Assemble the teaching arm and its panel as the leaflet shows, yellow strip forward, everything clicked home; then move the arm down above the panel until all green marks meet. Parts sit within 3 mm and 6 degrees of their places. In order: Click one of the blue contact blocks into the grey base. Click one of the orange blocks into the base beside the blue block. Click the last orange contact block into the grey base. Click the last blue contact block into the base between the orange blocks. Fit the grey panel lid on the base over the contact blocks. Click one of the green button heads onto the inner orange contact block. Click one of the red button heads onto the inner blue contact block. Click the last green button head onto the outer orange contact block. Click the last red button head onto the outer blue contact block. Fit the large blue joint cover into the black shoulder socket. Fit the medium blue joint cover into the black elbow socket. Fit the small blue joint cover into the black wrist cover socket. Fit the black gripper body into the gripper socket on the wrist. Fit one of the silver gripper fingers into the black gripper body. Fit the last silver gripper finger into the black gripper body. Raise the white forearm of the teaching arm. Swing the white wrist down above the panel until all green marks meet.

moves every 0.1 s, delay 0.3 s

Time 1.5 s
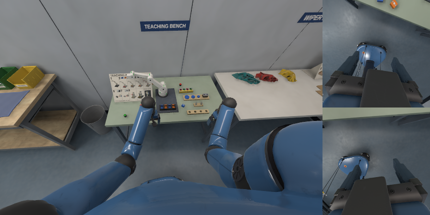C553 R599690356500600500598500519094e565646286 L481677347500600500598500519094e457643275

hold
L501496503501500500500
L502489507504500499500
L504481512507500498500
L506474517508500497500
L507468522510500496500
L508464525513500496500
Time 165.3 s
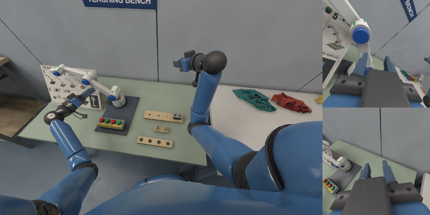C553 R520580383461547579588494547036e544630315 L399622375552503585574449456048e416643266

L547513496499514512500
L547513496500514512500
L547514496500514512500
L546514495500514512500
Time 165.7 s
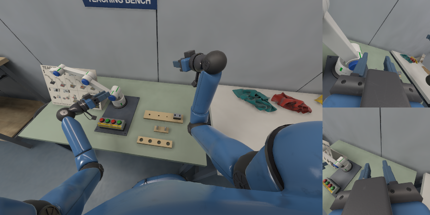C553 R520580383461547579588494547036e544630315 L420628373567514573572462442048e422645267

L545513495500513511500
L546513496500513511500
L546513495500514512500
L545513495500514512500
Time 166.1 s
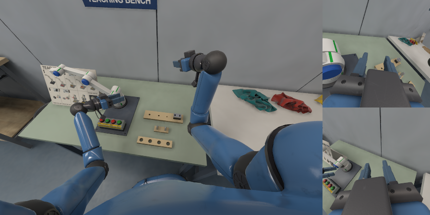C553 R520580383461547579588494547036e544630315 L441634371577527558564475427048e427645269

L544513495500513512500
L544514495500513512500
L544514495500513512500
L544513495500513512500
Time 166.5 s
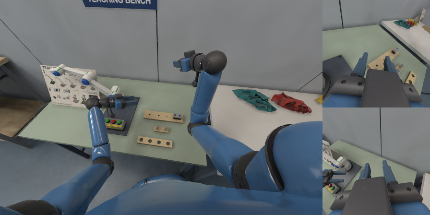C553 R520580383461547579588494547036e544630315 L462641369581542541551486415048e433644273

L543513495500514512500
L542513495500514511500
L542514494500513511500
L542514494501513512500
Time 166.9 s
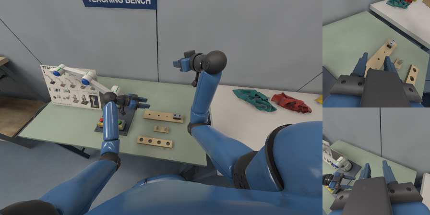C553 R520580383461547579588494547036e544630315 L481647367578557524534494406048e440642278

L541513494501513512500
L540513493500513512500
L539514493500513512500
L537514494501512512500
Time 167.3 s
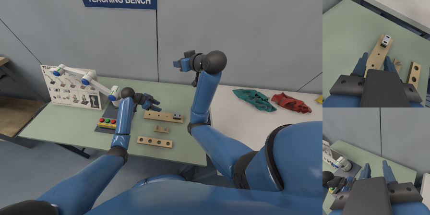C553 R520580383461547579588494547036e544630315 L503654365569572508512499401048e450638284

L533513494501512511500
L528511494501511510500
L521509496501508508500
L514506497500505505500
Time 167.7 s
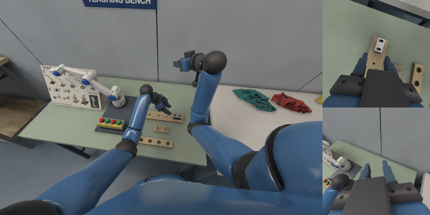C553 R520580383461547579588494547036e544630315 L517660362557582497494500400048e461632290

L507503498500502502500
hold
hold
L499499500500500500500
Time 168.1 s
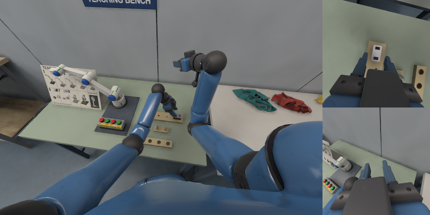C553 R520580383461547579588494547036e544630315 L524663361550587493486500401048e466628292

L500500500
L504507499
L507513498
L508514498
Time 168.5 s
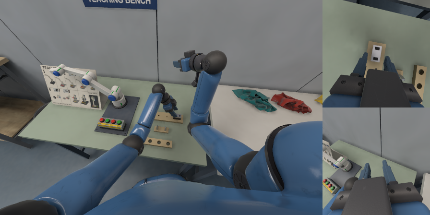C553 R520580383461547579588494547036e544630315 L524663361549587493486500401048e466628292

L507513499
L507512499
L507511499
L504506499
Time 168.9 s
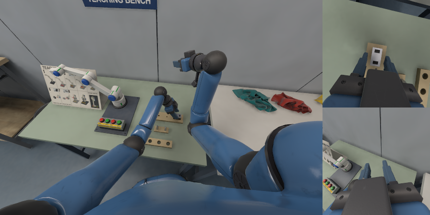C553 R520580383461547579588494547036e544630315 L527670360549587493486500401048e467628291

hold
hold
hold
L500500500
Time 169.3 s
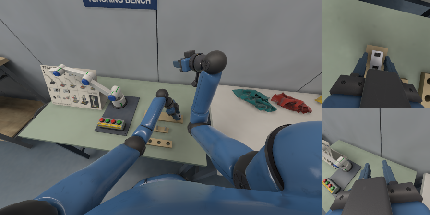C553 R520580383461547579588494547036e544630315 L529672360549587493486500401048e468628291

L500500500500500500460
L500500500500500500460
L500499500500500500460
hold
L500500500500500500460
L500500500
hold
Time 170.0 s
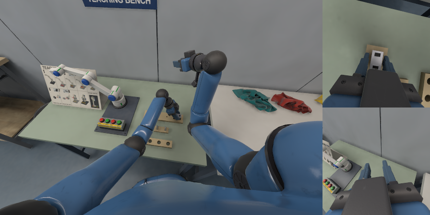C553 R520580383461547579588494547036e544630315 L529672360549587493486500401030e468628291

hold
L500496500
L500489500
L500481500
L500477499
L498479499
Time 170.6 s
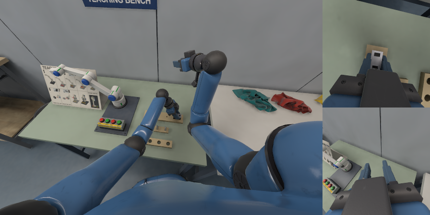C553 R520581383461547579588494547036e544630315 L529670360549587493486500401030e468628291

L494485499498498498500
L486489498496495495500
L478489497495493493500
L470486496494491491500
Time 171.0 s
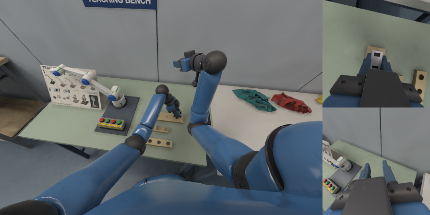C553 R520580383461547579588494547036e544630315 L527661360551586493487499401030e468628292

L464484495493490490500
L460485494492489489500
L458485493491489489500
L457486493491489489500
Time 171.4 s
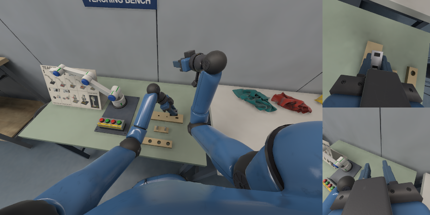C553 R520581383461547579588494547036e544630315 L517656358561579493498492400030e458633288

L456486493492489489500
L454486493492488489500
L454485493492488489500
L453486492493489489500
